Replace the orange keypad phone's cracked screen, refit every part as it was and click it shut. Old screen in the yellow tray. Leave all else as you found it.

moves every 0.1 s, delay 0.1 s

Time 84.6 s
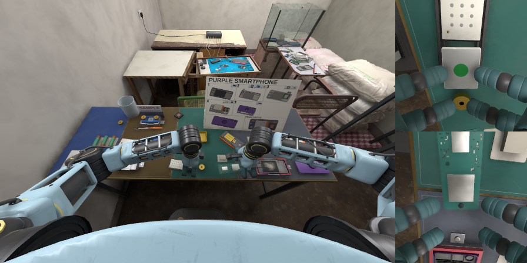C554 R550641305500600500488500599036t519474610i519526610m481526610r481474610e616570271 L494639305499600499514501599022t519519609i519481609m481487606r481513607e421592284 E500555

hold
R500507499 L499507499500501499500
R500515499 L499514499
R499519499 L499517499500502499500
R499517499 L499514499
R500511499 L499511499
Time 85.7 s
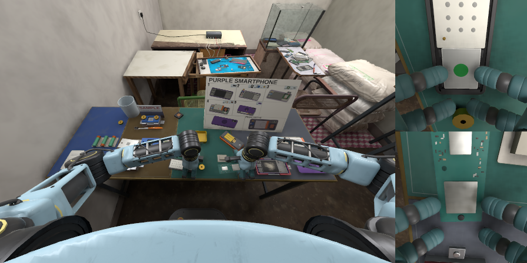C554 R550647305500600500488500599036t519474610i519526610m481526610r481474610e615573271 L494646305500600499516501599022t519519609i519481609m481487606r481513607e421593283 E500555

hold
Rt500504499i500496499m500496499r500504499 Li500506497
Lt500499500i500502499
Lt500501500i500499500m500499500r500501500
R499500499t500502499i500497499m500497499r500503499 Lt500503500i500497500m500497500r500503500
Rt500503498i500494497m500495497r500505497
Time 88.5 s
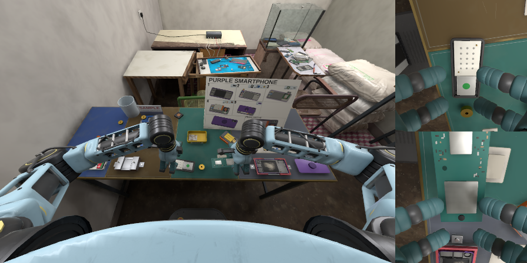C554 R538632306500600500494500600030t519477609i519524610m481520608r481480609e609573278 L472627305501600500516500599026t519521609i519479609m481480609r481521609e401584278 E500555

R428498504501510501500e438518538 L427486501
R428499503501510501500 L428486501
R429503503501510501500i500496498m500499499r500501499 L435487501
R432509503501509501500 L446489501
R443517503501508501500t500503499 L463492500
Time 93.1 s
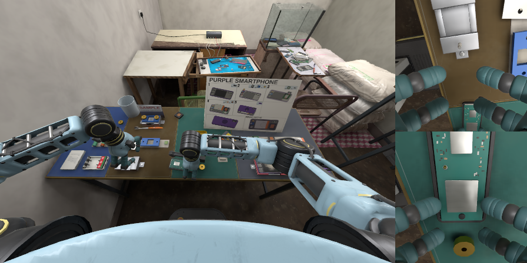C554 R495644305500600501515499599035t519474610i519525610m481525610r481475610e571588293 L435620306501600500516500599026t519521609i519479609m481480609r481521609e378562255 E500555

hold
hold
hold
hold
R501492500t500489509i500513511m500513510r500487511
R503484501500499500500t500480519i500523521m500523521r500477521
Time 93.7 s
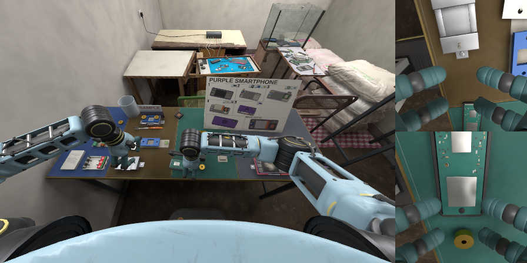C554 R495642305500600501515499599036t519474611i519526610m481526610r481474610e571586294 L435620306501600500516500599026t519521609i519479609m481480609r481521609e378562255 E500555

R508474505500496500500t500466519i500535519m500535519r500465519
R516469509500492500500t500473512i500527512m500527512r500473512
R524472515500487500500
R530481519500484500500t500492500i500509500m500509500r500491500
R534490522500482499500
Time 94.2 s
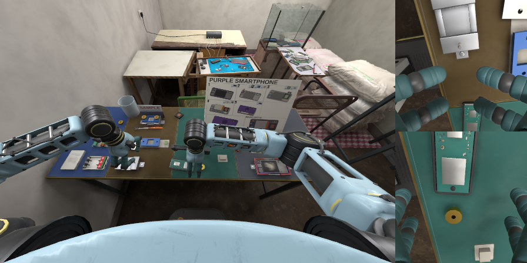C554 R500633308499600501506499600108t519437632i519562632m481562632r481438632e575583295 L435620306501600500516500599026t519521609i519479609m481480609r481521609e378562255 E500555

R535496523500481499500
R536498524500481499500r500498500
R536499524500480500500i500501500m500501500
R536499523500480500500
R537499523500481500500
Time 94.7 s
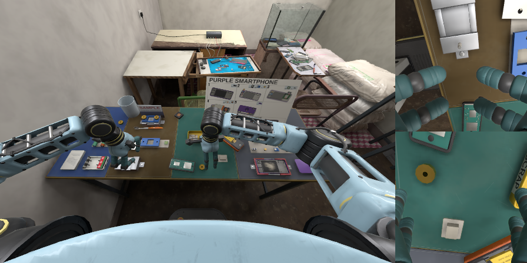C554 R513631317499600501480499598112t519434631i519566631m481566631r481434631e585578295 L435620306501600500516500599026t519521609i519479609m481480609r481521609e378562255 E500555

R537499523500481499500
R536500523500481499500
R536500523500480499500e519486495
R536500524500481500500
R536499524500481500500
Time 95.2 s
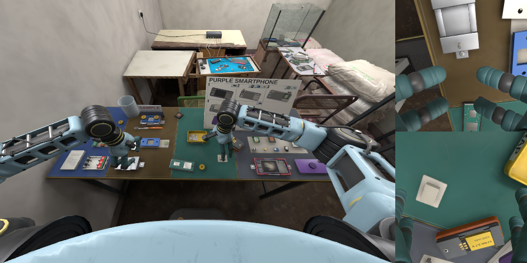C554 R527631327500600500455500589112t519434631i519566631m481566631r481434631e594573292 L435620306501600500516500599026t519521609i519479609m481480609r481521609e378562255 E500555

R536499524500481500500
R535499522500481500500
R533501520500482500500
R527502517500486499500
R520503513501489499500
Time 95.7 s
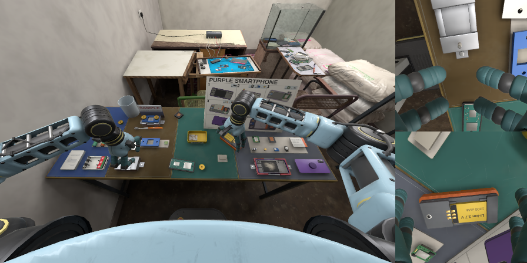C554 R540631336499600500434500575112t519434631i519566631m481566631r481434631e600569290 L435620306500600500516500599026t519521609i519479609m481480609r481521609e378562255 E500555

R513503507
R507502503
R503501500500499500500
hold
R500499499
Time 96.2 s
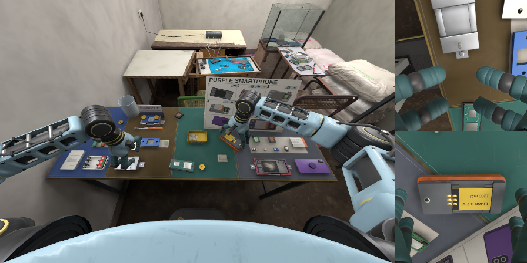C554 R544632339500600500428500570112t519434631i519566631m481566631r481434631e602568289 L435620306500600500516500599026t519521609i519479609m481480609r481521609e378562255 E500555

hold
R499503500
R499512500
R499518500
R500519499
R500515499
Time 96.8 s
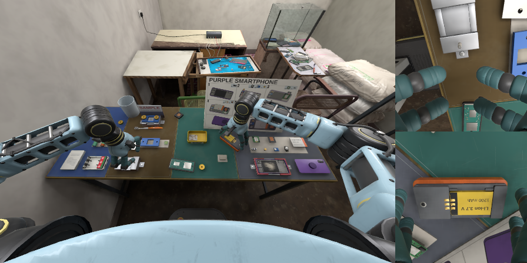C554 R544636340500600500428500570112t519434631i519566631m481566631r481434631e601570289 L435620306500600500516500599026t519521609i519479609m481480609r481521609e378562255 E500555

hold
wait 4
Rt500502500i500497501m500497501r500503501
Rt500506502i500491503m500491503r500509503
Rt500501501i500497501m500497501r500503501
Rt500505501i500492502m500492502r500508502
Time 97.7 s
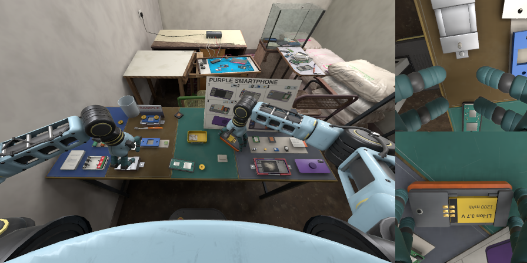C554 R544639339500600500428500570111t519436632i519563632m481563632r481437632e600571289 L435620306500600500516500599026t519521609i519479609m481480609r481521609e378562255 E500555

Rt500509503i500485504m500485504r500515504
Rt500512503i500482504m500482504r500518504
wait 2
R501497499
R499491498500499500500
R492483495500497500500
R482476491501494500500
R465478483501490500500
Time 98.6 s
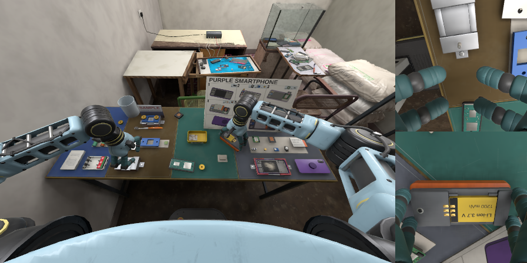C555 R543637339500600500428500569107t519438632i519562632m481562633r481438632e600570289 L435620306500600500516500599026t519521609i519479609m481480609r481521609e378562255 E500555

R451484476500486500500e480498515
R440492471500483500500 L500500499
R435496469500481500500
R434498467500481500500
R434499467500481501500
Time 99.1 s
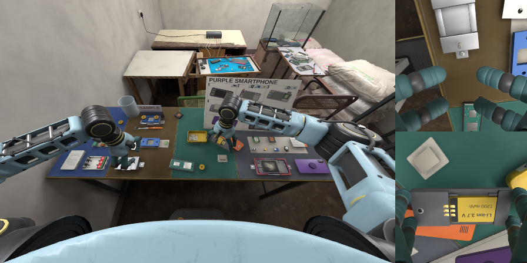C554 R525631331500600501416500555107t519438632i519562632m481562633r481438632e593570294 L435620306500600500516500599026t519521609i519479609m481480609r481521609e378562255 E500555

R434499467500481501500
R434499467500480501500
R435499468500480500500
R436499468500481500500e444501510
R445499473500484501500
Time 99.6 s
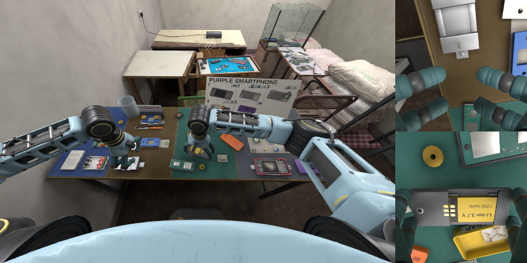C554 R499631318500600501405500531107t519438632i519562632m481562633r481438632e574574300 L435620306500600500516500599026t519521609i519479609m481480609r481521609e378562255 E500555

R458499478500488501500
R474499486500492501500
hold
hold
hold
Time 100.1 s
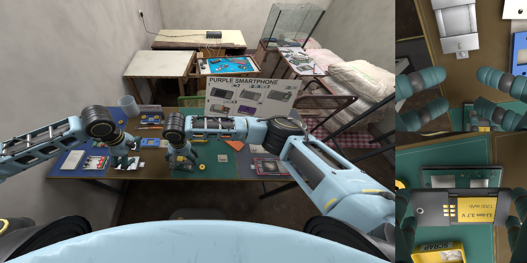C554 R483631310500600500401500515107t519438632i519562632m481562633r481438632e559573302 L435620306500600500516500599026t519521609i519479609m481480609r481521609e378562255 E500555

hold
R500507493
R499515488
R499519487
R500518490
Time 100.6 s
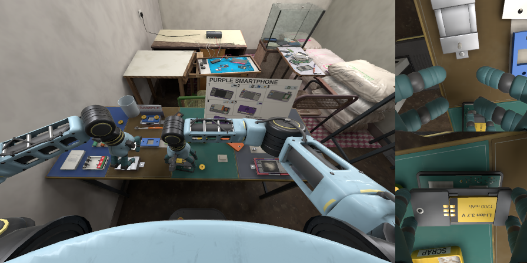C554 R483633308500600500401500514107t519438632i519562632m481562633r481438632e559574301 L435620306501600500516500599026t519521609i519479609m481480609r481521609e378562255 E500555

R501516494
R501514497
hold
R501505499
hold
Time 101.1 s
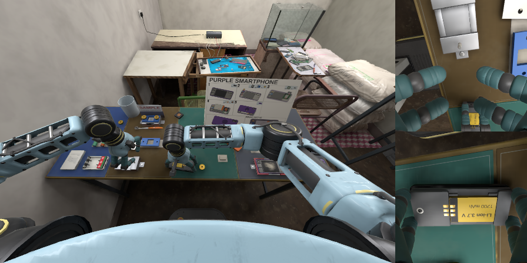C554 R482639306500600500401500515107t519438632i519562632m481562633r481438632e559577300 L435620306500600500516500599026t519521609i519479609m481480609r481521609e378562255 E500555

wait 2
Rt500507502i500487503m500488503r500513503
Rt500502500i500496501m500496501r500504501
Rt500499500i500501500m500501500r500499500
hold
R501498499
R501494499
R501489499
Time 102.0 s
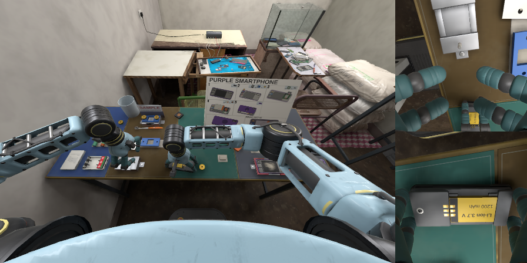C554 R483640306500600500401500514111t519436632i519564632m481564632r481436632e559578300 L435620306501600500516500599026t519521609i519479609m481480609r481521609e378562255 E500555

R501490499t500501501i500498501m500498501r500502501
hold
Rt500502501
Rt500502500m500498500
Ri500498500
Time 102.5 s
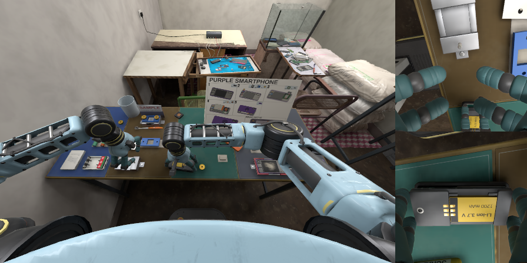C554 R483637306500600500401500514110t519437633i519564632m481564632r481437633e559577300 L435620306501600500516500599026t519521609i519479609m481480609r481521609e378562255 E500555

Rm500497500r500502500
R501502500t500502500i500497500m500497501
R501507500i500497501
R501509500
R501507499r500503501
Rt500502501m500497501
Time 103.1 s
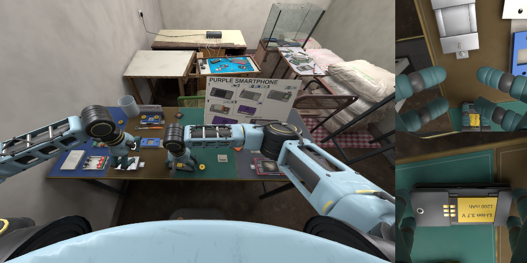C554 R483639306500600500401500515110t519437632i519563632m481563632r481437632e559577300 L435620306500600500516500599026t519521609i519479609m481480609r481521609e378562255 E500555

hold
R501500499m500496501
Ri500496501
Rt500500501i500499500m500499500r500500501
Rt500499500i500500501m500500501r500500501
Ri500501500m500501500r500499500
Rt500499499i500502499m500502499r500499499
Rt500498499i500502499m500502499r500498499
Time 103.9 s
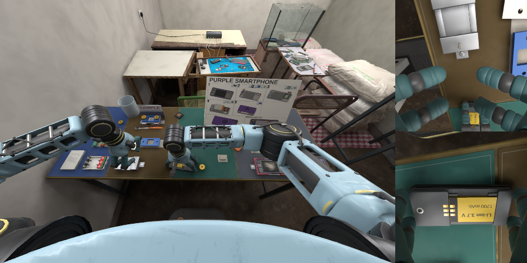C554 R483639306500600500401500514112t519436632i519564632m481564632r481436632e559578300 L435620306501600500516500599026t519521609i519479609m481480609r481521609e378562255 E500555

hold
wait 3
R501494499500501500500
R501489500
R501488500
hold
